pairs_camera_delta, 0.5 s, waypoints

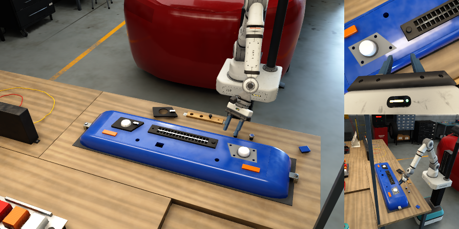R 269 74 1423, -35 91 22, -72 -41 56, 46. Base. Camera 1060, -2 -79 -62

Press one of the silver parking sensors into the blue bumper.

position x=+130 y=-14 z=+79 rotation rx=-1.2 ry=-7.2 rz=-4.2 | base forward=+0 left=+0 turn_left=+0.0
